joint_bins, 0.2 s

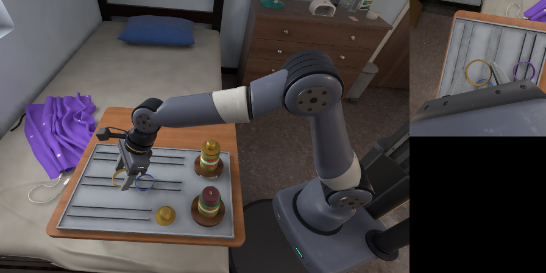R joints 26 41 67 19 49 136, 638 -223 88, 46 5 -89, 14 -99 2, 59. Torso joints 383. Base. Camera 566 165 644, -27 -62 -74, -94 33 7

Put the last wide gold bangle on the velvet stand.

126 103 161 129 120 127 123 128 128 128 128
